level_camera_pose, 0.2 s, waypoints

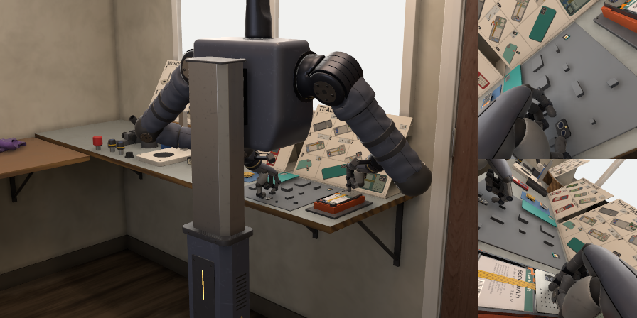R 367 606 1914, -13 95 30, -39 -33 86, 0, tips 21 44 80, 18 48 124, 6 43 74, -10 40 66, -22 39 60. L 94 646 1969, 2 100 1, -67 2 -74, 19, tips 17 -23 106, 17 -71 108, 6 -44 74, -10 -40 66, -22 -39 60. Base. Camera 1479, 0 25 97, 100 1 0
R592651729487595530461467586000t500500500i500500500m500500500r500500500l500500500 L523661742502600501433502426019t500500500i500500500m500500500r500500500l500500500 B500500500

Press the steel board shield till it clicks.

R592654729 L523664742502600501432502426019m499500500
